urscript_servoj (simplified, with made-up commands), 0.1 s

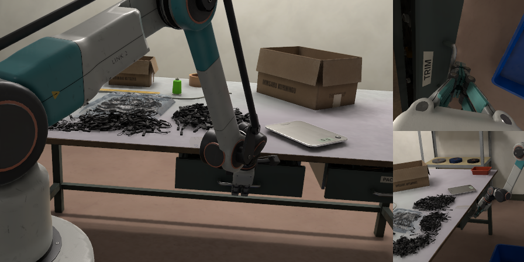R joints 34 68 151 22 61 -129, 740 -373 23, 58 0 -81, -81 0 -58, 0. Torso joints 22. Camera -476 -296 584, 95 5 -30, 6 -100 5
servoj([0.5855, 1.1875, 2.6374, 0.3780, 1.0572, -2.2536])
rq_move(255)
set_torso([0.022])

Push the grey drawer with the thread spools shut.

servoj([0.5831, 1.1910, 2.6302, 0.3769, 1.0556, -2.2496])
